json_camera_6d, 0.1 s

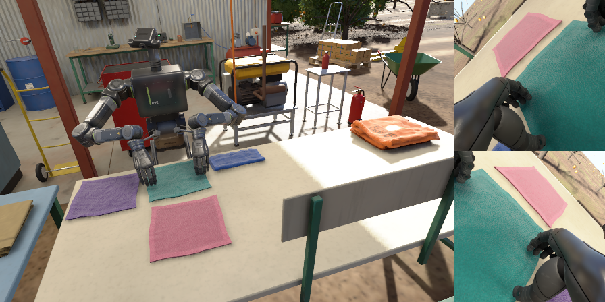R -345 124 1241, 7 88 47, 48 38 -79, 65, tips 15 7 124, 21 87 125, 4 87 125, -13 87 122, -28 89 109. L -133 81 1291, 6 88 47, -8 -47 88, 64, tips 15 -7 125, 21 -86 125, 4 -87 125, -12 -87 122, -28 -89 109. Base. Camera 1516, -6 -87 -48
{"right": {"position": [-0.345, 0.124, 1.241], "rotation": [0.873, -0.283, 0.398, 0.483, 0.380, -0.789], "gripper": 0.065, "thumb": [0.015, 0.007, 0.124], "index": [0.021, 0.087, 0.125], "middle": [0.004, 0.087, 0.125], "ring": [-0.013, 0.087, 0.122], "little": [-0.028, 0.089, 0.109]}, "left": {"position": [-0.133, 0.081, 1.291], "rotation": [-0.995, 0.090, -0.045, -0.082, -0.465, 0.881], "gripper": 0.064, "thumb": [0.015, -0.007, 0.125], "index": [0.021, -0.086, 0.125], "middle": [0.004, -0.087, 0.125], "ring": [-0.012, -0.087, 0.122], "little": [-0.028, -0.089, 0.109]}, "base": [0.000, 0.000, 0.000]}

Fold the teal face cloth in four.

{"right": {"position": [-0.344, 0.136, 1.245], "rotation": [0.873, -0.283, 0.397, 0.482, 0.379, -0.790], "gripper": 0.065, "thumb": [0.015, 0.007, 0.125], "index": [0.021, 0.086, 0.125], "middle": [0.004, 0.087, 0.125], "ring": [-0.013, 0.087, 0.122], "little": [-0.028, 0.089, 0.109]}, "left": {"position": [-0.132, 0.093, 1.296], "rotation": [-0.994, 0.097, -0.046, -0.086, -0.462, 0.883], "gripper": 0.064, "thumb": [0.015, -0.007, 0.125], "index": [0.021, -0.086, 0.125], "middle": [0.004, -0.087, 0.125], "ring": [-0.012, -0.087, 0.122], "little": [-0.028, -0.089, 0.109]}, "base": [0.000, 0.000, 0.000]}
